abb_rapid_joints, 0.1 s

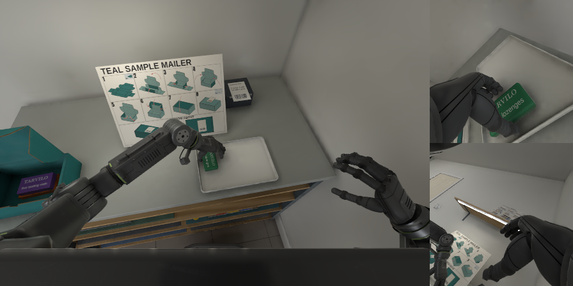R joints -49 13 45 138 137 -62 -80, 266 -253 284, 61 67 -43, 34 28 90, 71, tips 12 -3 104, 18 80 105, 3 81 105, -11 81 102, -23 81 89. L joints 32 24 -54 89 60 -60 -36, 457 14 18, -1 0 -100, -22 98 0, 66, tips 12 0 105, 18 -79 105, 3 -79 105, -11 -79 102, -23 -80 90. Torso joints 850. Base. Head 0 57. Camera 121 -1 647, 54 0 -84, 0 -100 0
T_ROB_R: MoveAbsJ [-48.6,13.4,44.9,137.6,137.5,-61.7,-80.5], vmax, fine, tool0;
T_ROB_R: g_MoveTo 70.7;
T_ROB_R: Set_thumb [12.4,-2.5,104.2];
T_ROB_R: Set_index [17.6,80.5,105.2];
T_ROB_R: Set_middle [3.2,81.0,105.1];
T_ROB_R: Set_ring [-10.5,81.0,102.2];
T_ROB_R: Set_little [-23.3,80.7,89.5];
T_ROB_L: MoveAbsJ [31.7,24.0,-53.9,89.3,59.7,-60.0,-35.5], vmax, fine, tool0;
T_ROB_L: g_MoveTo 66.4;
T_ROB_L: Set_thumb [12.3,0.0,104.5];
T_ROB_L: Set_index [17.6,-78.9,105.5];
T_ROB_L: Set_middle [3.2,-79.1,104.9];
T_ROB_L: Set_ring [-10.6,-79.5,102.4];
T_ROB_L: Set_little [-23.5,-80.3,89.7];
Set_torso [850.1];
Set_base [0.0,0.0,0.0];
Set_head [-0.1,57.3];

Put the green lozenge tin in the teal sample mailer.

T_ROB_R: Set_thumb [12.5,-2.5,104.2];
T_ROB_R: Set_middle [3.1,80.9,105.1];
T_ROB_R: Set_ring [-10.5,81.2,102.2];
T_ROB_R: Set_little [-23.0,81.3,88.9];
T_ROB_L: g_MoveTo 61.1;
T_ROB_L: Set_thumb [12.3,-3.5,104.5];
T_ROB_L: Set_index [17.6,-75.9,105.5];
T_ROB_L: Set_middle [3.2,-75.1,104.9];
T_ROB_L: Set_ring [-10.6,-76.5,102.4];
T_ROB_L: Set_little [-23.5,-77.3,91.2];
